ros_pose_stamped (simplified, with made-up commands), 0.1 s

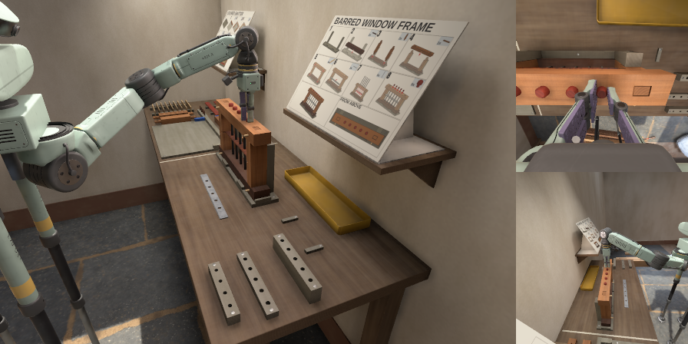R 802 91 286, 0 0 -100, 0 -100 0, 17. Base. Camera 444 -871 622, 33 81 -48, 93 -38 0
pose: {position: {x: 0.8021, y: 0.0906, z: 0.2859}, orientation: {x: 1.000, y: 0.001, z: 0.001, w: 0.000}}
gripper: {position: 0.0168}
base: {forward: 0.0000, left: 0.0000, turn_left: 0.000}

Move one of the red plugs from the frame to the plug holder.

pose: {position: {x: 0.8010, y: 0.0906, z: 0.2948}, orientation: {x: 1.000, y: 0.000, z: 0.001, w: 0.001}}
gripper: {position: 0.0111}
